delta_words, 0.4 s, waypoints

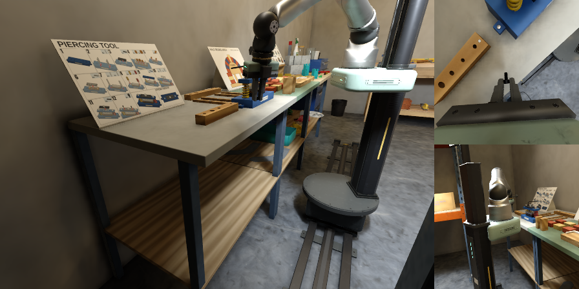R 141 134 775, -4 99 15, 95 0 31, 12. Base. Camera 1020, -1 38 93, 100 3 0

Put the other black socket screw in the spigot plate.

R right 10 up 86 away 52 tipnear 11 ccw 4 tipright 9 close 4 B500500500
